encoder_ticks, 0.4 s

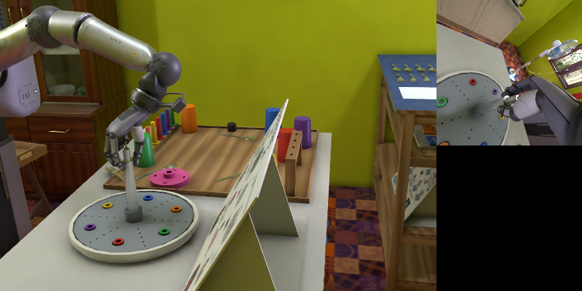R joints 119 1 -16 51 -15 -94 133, 540 -302 954, 0 -1 -100, -79 -62 1, 15, tips 11 25 104, 20 51 105, 5 53 105, -8 36 46. Torso joints 724. Base. Camera 944 -1129 1336, -23 90 -37, 97 23 -4
3399,2058,1870,2624,1882,979,3563,15,11,25,104,20,51,105,5,53,105,-8,36,46,724,0,0,2048

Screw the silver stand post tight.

3408,2058,1873,2640,1879,992,3550,0,12,29,103,20,49,104,5,52,104,-8,36,46,724,0,0,2048
